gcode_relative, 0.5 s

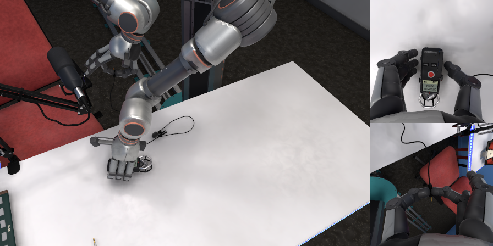R 465 -108 185, 28 -42 -86, 48 -72 51, 1, tips 0 -11 128, 23 77 145, 0 7 130, -23 78 145. L 671 2 26, 16 -31 -93, -89 -46 0, 54, tips 0 37 145, 23 -35 146, 0 -35 147, -23 -39 147. Base. Camera 969 348 757, -57 -24 -79, -38 92 0

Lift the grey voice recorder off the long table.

T1 G91 G1 X0.0 Y0.0 Z0.0 A0.0 B0.0 C0.0 S0.0
T2 G91 G1 X0.0 Y0.0 Z0.0 A0.0 B0.0 C0.0 S42.4
T2 M100 (thumb) 0.0 -7.1 0.0
T2 M100 (index) 0.0 6.3 0.0
T2 M100 (middle) 0.0 7.6 0.0
T2 M100 (ring) 0.0 3.6 0.0
